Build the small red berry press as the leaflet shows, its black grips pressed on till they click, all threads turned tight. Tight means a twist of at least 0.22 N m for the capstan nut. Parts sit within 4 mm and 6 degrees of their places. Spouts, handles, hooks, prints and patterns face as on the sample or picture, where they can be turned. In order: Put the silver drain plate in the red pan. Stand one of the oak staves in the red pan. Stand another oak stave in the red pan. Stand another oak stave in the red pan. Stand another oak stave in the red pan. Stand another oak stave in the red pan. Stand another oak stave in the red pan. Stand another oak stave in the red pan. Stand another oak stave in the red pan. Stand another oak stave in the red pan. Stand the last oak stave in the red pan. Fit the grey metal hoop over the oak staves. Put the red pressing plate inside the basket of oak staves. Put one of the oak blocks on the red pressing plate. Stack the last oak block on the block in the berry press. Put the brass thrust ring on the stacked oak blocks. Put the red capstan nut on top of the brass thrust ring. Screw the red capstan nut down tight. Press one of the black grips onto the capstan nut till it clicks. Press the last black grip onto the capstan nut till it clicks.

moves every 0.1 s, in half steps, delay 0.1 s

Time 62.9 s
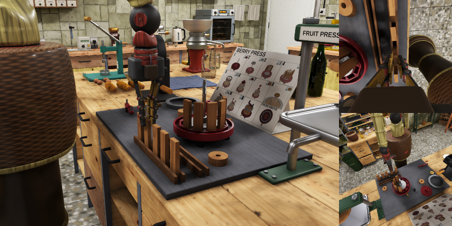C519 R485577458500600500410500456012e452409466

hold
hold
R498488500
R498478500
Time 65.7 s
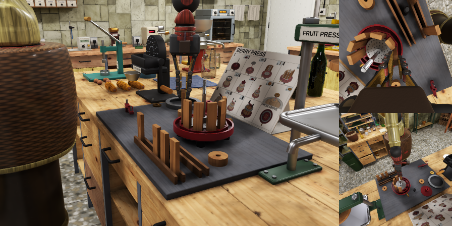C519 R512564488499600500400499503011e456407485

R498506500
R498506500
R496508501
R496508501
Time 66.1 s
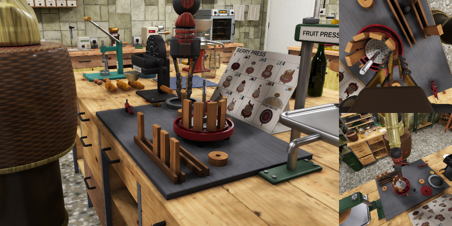C519 R513566488499600500400499503011e457408485

R496506501
R498504500
R498504500500500500514
hold
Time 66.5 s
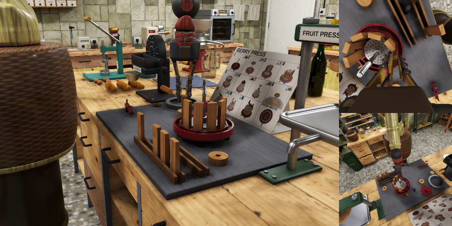C519 R513568488499600500400499503011e458410485

hold
hold
hold
hold
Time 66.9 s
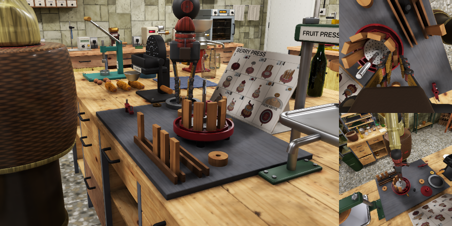C519 R513569488499600500400499503025e458410485

hold
hold
R496474501
R494450499500498498500
R483434493499494496503
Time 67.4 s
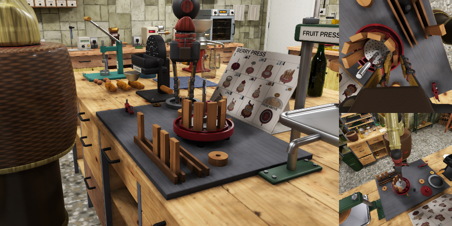C519 R513568488499600500400499503025e458409485

R461440484500488498500
R435460470500478500500
R410484457500470502500
R393508448500464502500
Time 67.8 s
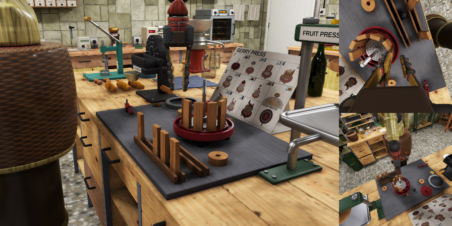C519 R504556483501600500400501491028e445398482

R393520448500460502500
R400534453500460502500
R417540462498464500500
R448542476498474500500
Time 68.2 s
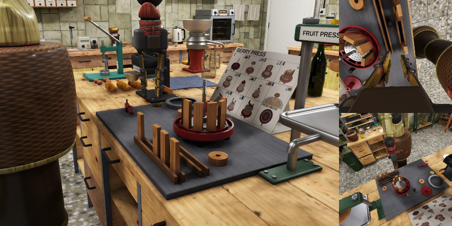C519 R486561474500600501405500468028e441397477

R474536490498482500500
R494520499500490500500
R496506501500496500500
R498496500
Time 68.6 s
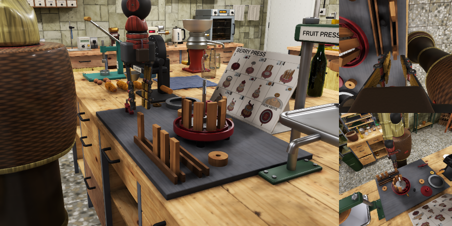C519 R479568471500600500411500455028e444401475

hold
hold
R496508501
R498518500
